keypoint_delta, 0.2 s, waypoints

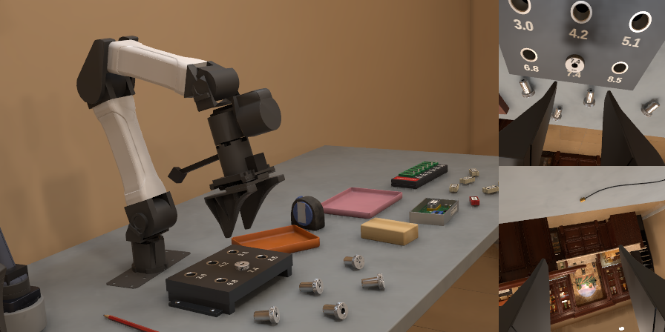R -291 369 681, 81 56 -18, 25 -5 97, 75. L -46 379 1219, 22 96 -17, 61 0 79, 51. Camera 488, -1 22 98, 100 6 0

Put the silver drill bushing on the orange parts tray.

L499503491499501500499501500
